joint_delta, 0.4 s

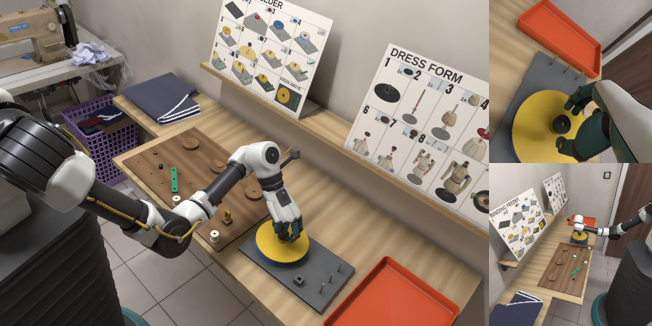R joints 24 22 76 -17 -109 97, 428 -498 90, 0 0 -100, -37 -93 0, 42, tips 15 18 124, 24 76 125, 6 75 125, -10 40 66, -22 40 59. Torso joints 435. Base. Camera -245 -697 919, 67 34 -66, 51 -86 8

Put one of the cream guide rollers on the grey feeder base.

R429482655482471412494t500502500i500498500m500499500r500500500l501499500 B500500500
